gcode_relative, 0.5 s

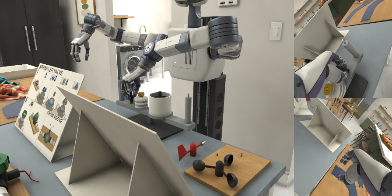R 520 -375 253, 0 0 -100, 98 18 0, 37, tips 15 21 124, 24 73 125, 7 73 125, -10 40 66, -22 39 59. L 481 -11 110, 0 0 -100, -85 53 0, 8, tips 16 -35 124, 23 -59 125, 6 -58 125, -10 -40 60, -21 -39 54. Camera 1124 820 417, -63 -72 -29, -74 67 -3

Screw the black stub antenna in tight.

T1 G91 G1 X0.0 Y-0.1 Z0.0 A0.0 B0.0 C0.0 S37.5
T2 G91 G1 X0.0 Y-0.6 Z-0.1 A-0.1 B-0.1 C-39.6 S0.0
T2 M100 (ring) 0.2 -1.2 -3.0
T2 M100 (little) -0.1 -0.8 -1.0
